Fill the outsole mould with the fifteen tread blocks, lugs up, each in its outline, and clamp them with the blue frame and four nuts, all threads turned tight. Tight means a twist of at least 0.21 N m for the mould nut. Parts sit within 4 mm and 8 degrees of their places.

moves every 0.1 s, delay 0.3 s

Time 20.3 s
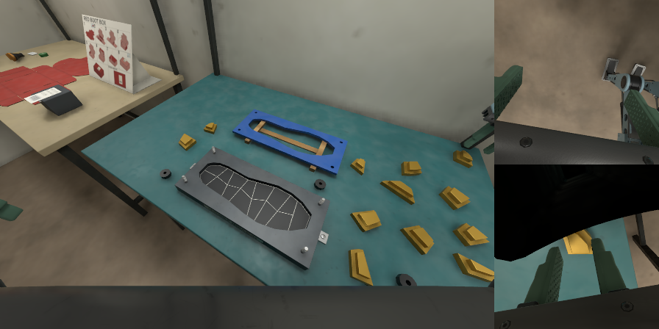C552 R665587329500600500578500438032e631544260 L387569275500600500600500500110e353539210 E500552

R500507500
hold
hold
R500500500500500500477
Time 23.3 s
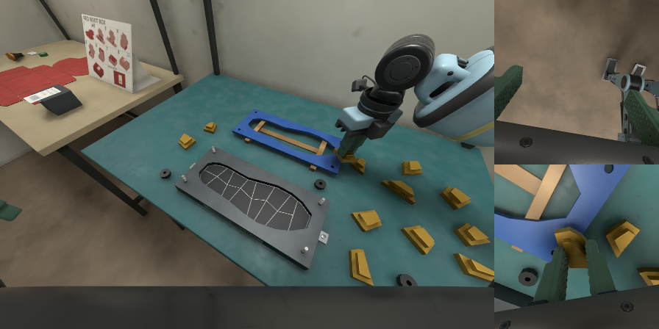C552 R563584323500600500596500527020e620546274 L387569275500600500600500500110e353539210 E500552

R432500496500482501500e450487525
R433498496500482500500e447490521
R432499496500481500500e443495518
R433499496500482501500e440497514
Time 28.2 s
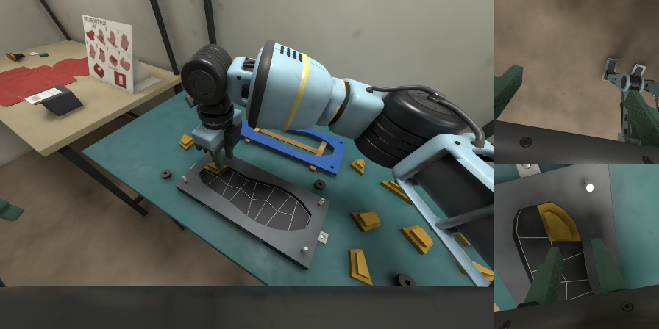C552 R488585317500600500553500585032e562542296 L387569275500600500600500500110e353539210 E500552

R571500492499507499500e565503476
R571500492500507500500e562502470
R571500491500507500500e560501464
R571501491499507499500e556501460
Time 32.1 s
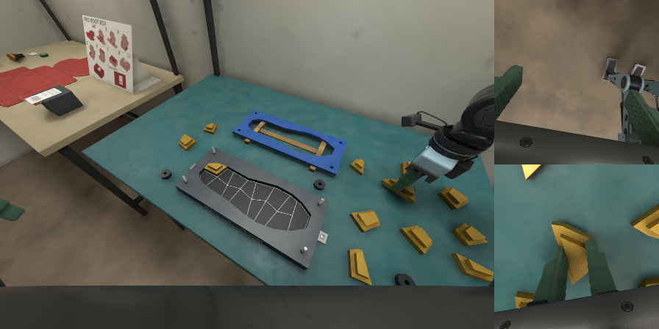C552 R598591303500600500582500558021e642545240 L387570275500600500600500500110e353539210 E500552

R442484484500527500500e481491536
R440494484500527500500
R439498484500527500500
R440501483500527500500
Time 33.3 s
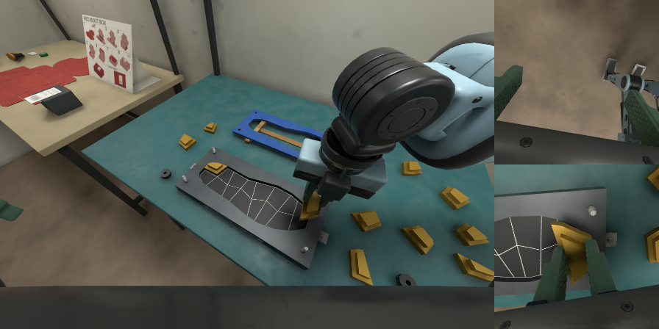C552 R532578284500600500591500459021e609535282 L387569275500600500600500500110e353539210 E500552

R500506500
hold
hold
hold
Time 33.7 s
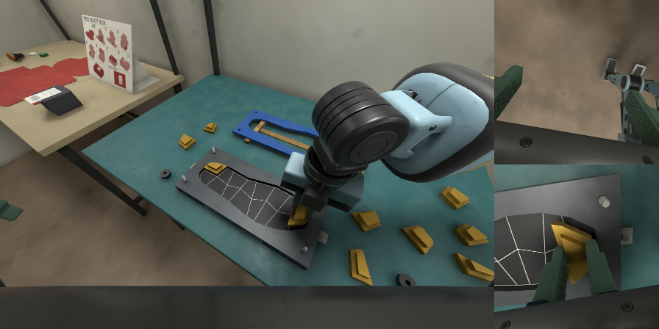C552 R529585284500600500589500455021e606539284 L387569275500600500600500500110e353539210 E500552

R500500500
R500501500
R500502499
R500503499
R500504500
R500505500
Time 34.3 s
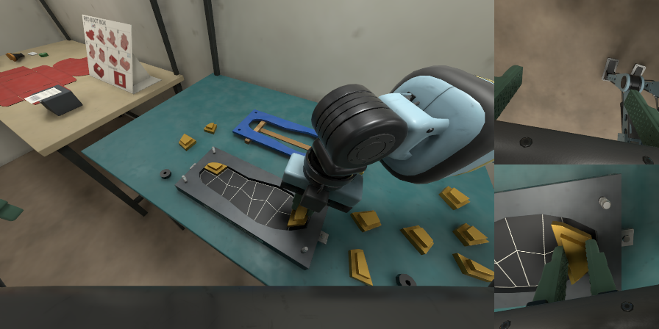C552 R529586284500600500589500455021e606539284 L387569275500600500600500500110e353539210 E500552

R500505500
R501505500
R502503499
R503502498
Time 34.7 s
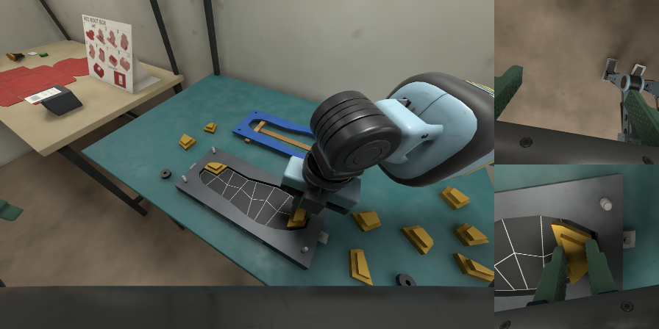C552 R529588284500600500590500455021e606541284 L387569275500600500600500500110e353539210 E500552

R504502498
R504502498
hold
R501499499
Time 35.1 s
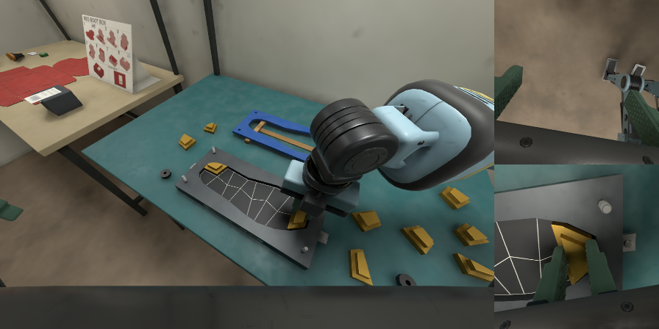C552 R530590283500600500590500455021e607542284 L387569275500600500600500500110e353539210 E500552

hold
hold
R501500500500500499510
R501500500500500499506
hold
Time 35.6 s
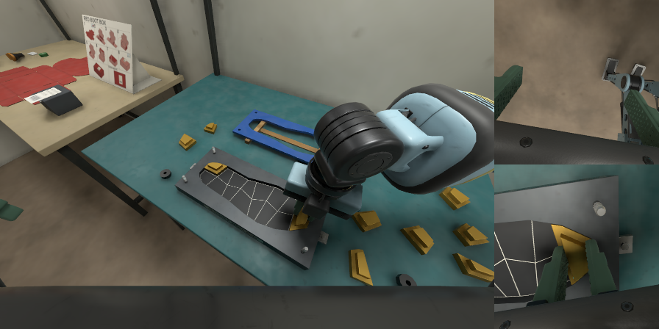C552 R531590283499600500590501455021e608542283 L387569275500600500600500500110e353539210 E500552

hold
hold
hold
R501493500
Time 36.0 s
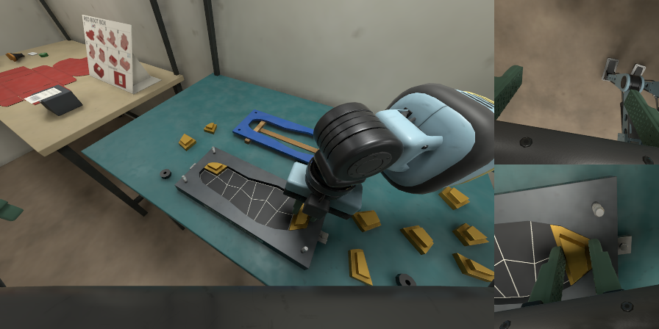C552 R531590283500600500590500455027e608542283 L387569275500600500600500500110e353539210 E500552

R503485501500500500513
R514477506
R527473511
R544481517499501500500
R556491523e544500461
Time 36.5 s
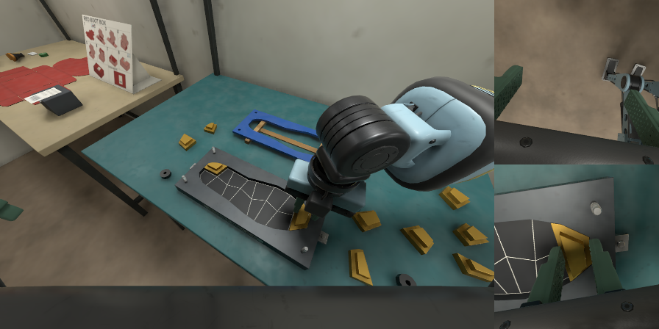C552 R532587283500600500590500456035e608541283 L387569275500600500600500500110e353539210 E500552

R563499525e542501456
R565500526500501500500
R564500525
R565501526500501499500
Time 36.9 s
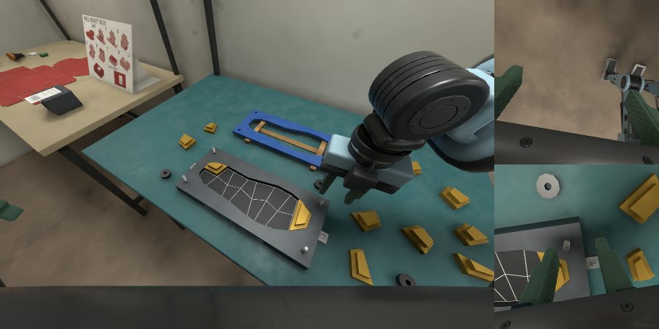C552 R549579290500600500589500455040e623538271 L387569275500600500600500500110e353539210 E500552

R565500526500501499500
R565501527
R565503527500501500500
R562506526
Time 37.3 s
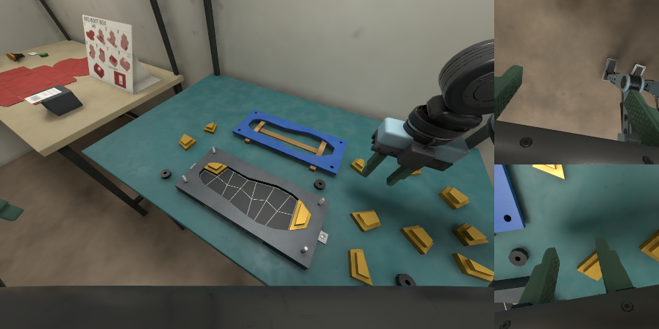C552 R577579301499600500589501454040e636540253 L387569275500600500600500500110e353539210 E500552

R553512522e503500494
R541517517500500499500
R525516511
R510512505
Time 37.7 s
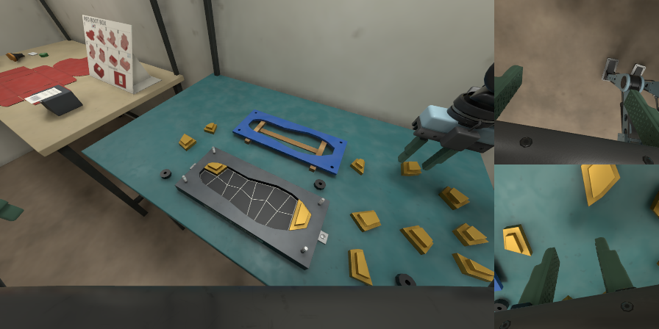C552 R605581312499600499588501452040e640541245 L387569275500600500600500500110e353539210 E500552

R502507502
R500503501
hold
hold
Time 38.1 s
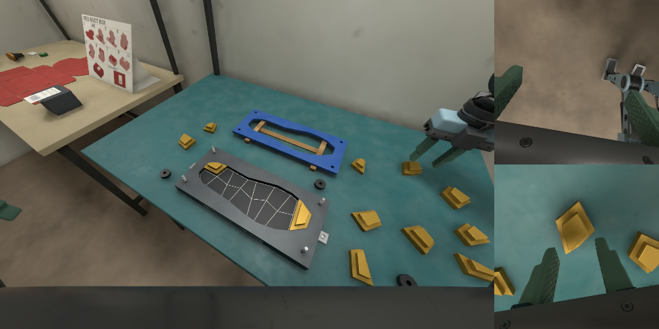C552 R617586317499600499588500452040e640542244 L387569274500600500600500500110e353539210 E500552

hold
R499501501
R500503501500501500500
R501507502
R501511502
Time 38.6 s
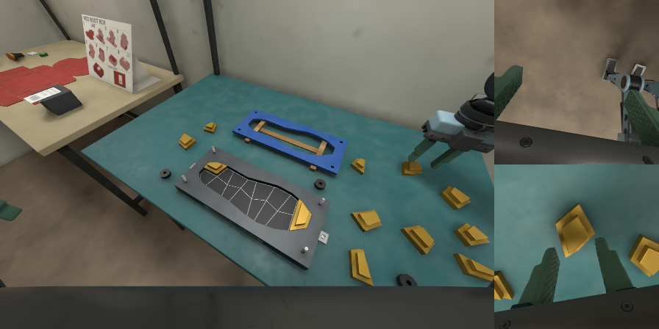C552 R617587317500600500588500452040e640542244 L387569275500600500600500500110e353539210 E500552

R500513502501500500500
R500512501
R500508500
R500505499
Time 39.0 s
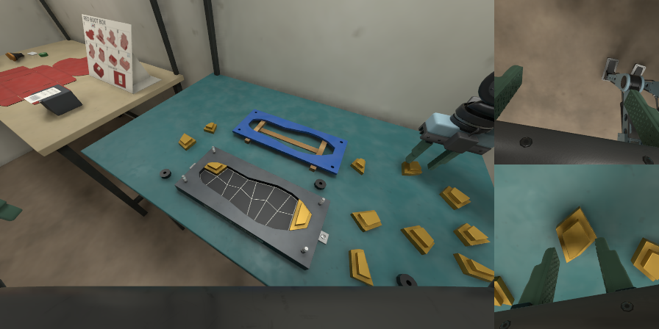C552 R618590318500600500587500451040e640543245 L387569275500600500600500500110e353539210 E500552

hold
hold
R500500501500500500476
hold
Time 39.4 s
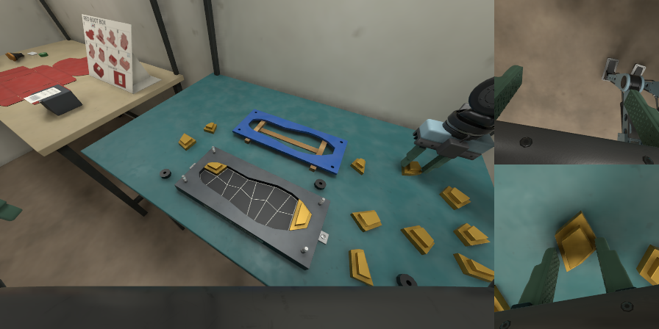C552 R618594318500600500587500451040e640544244 L387569275500600500600500500110e353539210 E500552

R500500500
hold
hold
hold
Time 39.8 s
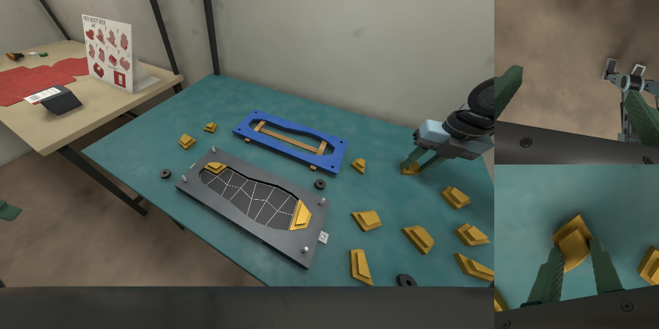C552 R618594318500600500587500451028e640544244 L387569275500600500600500500110e353539210 E500552

R499493499
R495485498
R483471494500501500500
R469463489500502500500
R453467483500503500500
R442480478500504500500e495492511
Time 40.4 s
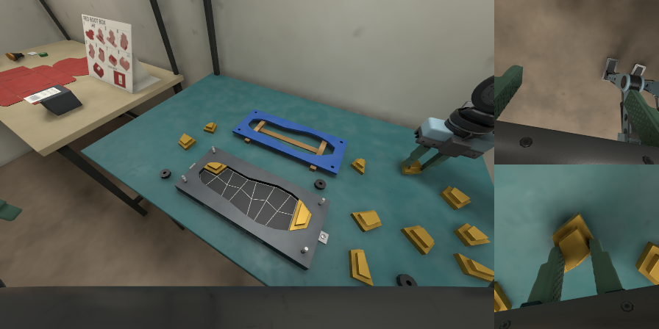C552 R617591317500600500587500451028e640543244 L387569274500600500600500500110e353539210 E500552

R437492475500504500500e494494513
R436498474500504500500e491496518
R435500474500505500500e486498526
R434500475500505500500e480497533
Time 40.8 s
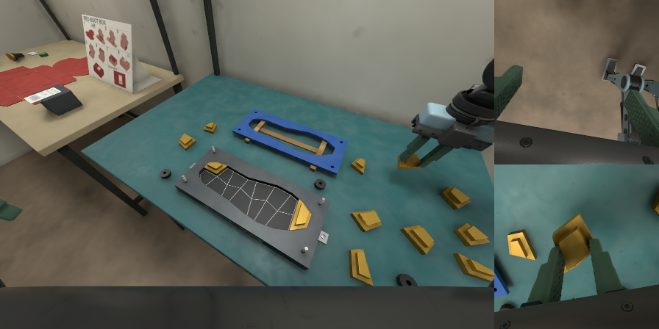C552 R598579311500600500585500448028e639540247 L387569275500600500600500500110e353539210 E500552

R434500475500504501500e475497537
R435499476500504501500e469494540
R435500475500504501500e461494543
R434499475500504500500e454493545
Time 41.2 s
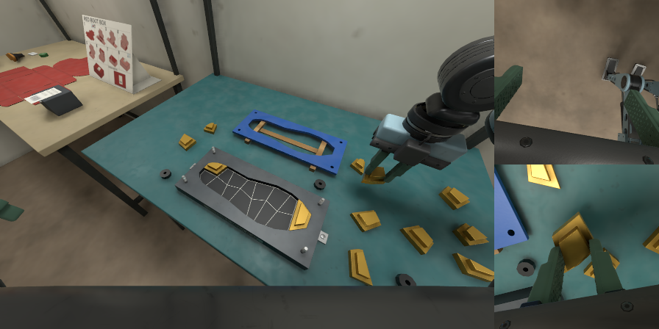C552 R571579300501600500581499442028e633539258 L387570275500600500600500500110e353539210 E500552

R436501475500505500500e450493542
R438503476500504501500e445492537
R447509480500503501500
R459514484500503501500
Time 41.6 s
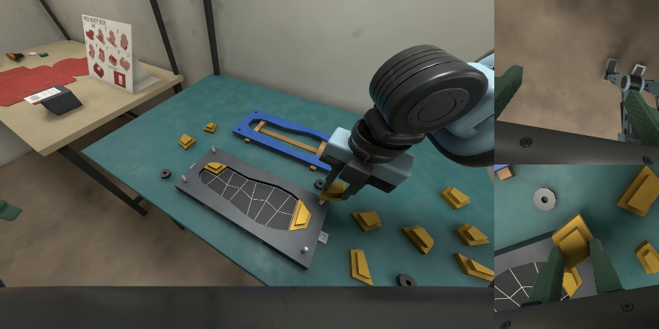C552 R543578289501600500578500437028e617536276 L387569275500600500600500500110e353539210 E500552

R476513491
R489509496
R497505499
hold
